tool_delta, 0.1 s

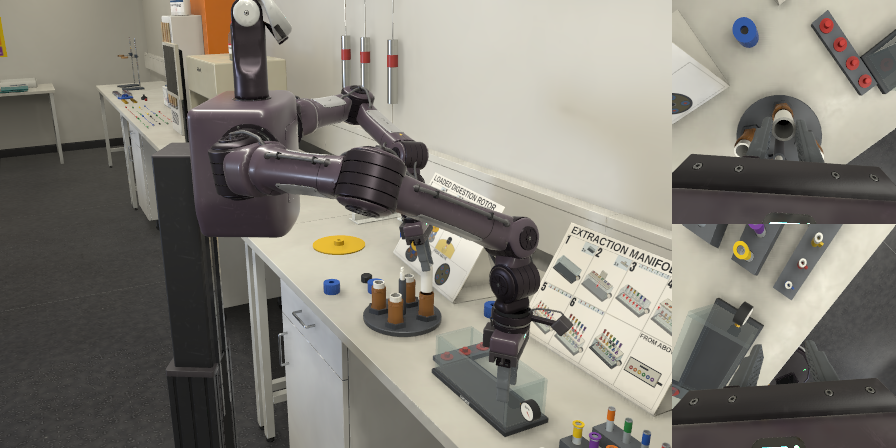R 292 667 1040, 0 100 0, -45 0 -89, 53. L 217 643 1570, 23 97 -8, -32 0 -95, 28. Base. Camera 810, -1 32 95, 100 2 0

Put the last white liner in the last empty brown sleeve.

R500500500 L500500503500500500472 B500500500
